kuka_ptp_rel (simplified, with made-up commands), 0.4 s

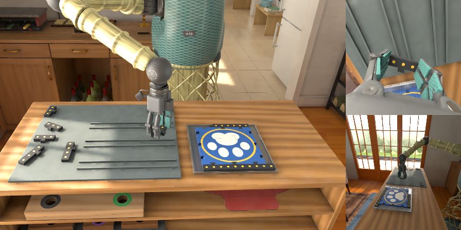R joints 106 34 61 100 -80 -68 -2, 755 -107 81, 0 0 -100, -90 44 0, 69. Torso joints 682. Base. Camera 1680 -42 725, -85 -2 -53, -3 100 2

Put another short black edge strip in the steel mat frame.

PTP_REL {A1 -0.67, A2 -5.15, A3 1.67, A4 2.77, A5 -0.76, A6 0.27, A7 -5.61}
GRIP(60.6)
